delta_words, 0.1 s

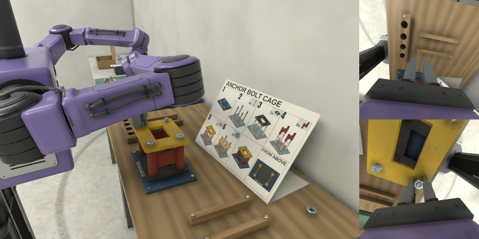R -147 377 765, 0 100 0, -57 0 -82, 23. L -173 326 1018, 0 100 0, 93 0 37, 20. Base. Camera 538, 0 43 90, 100 1 0

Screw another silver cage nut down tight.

R up 1 near 1 cw 15 close 23 L right 0 B500500500
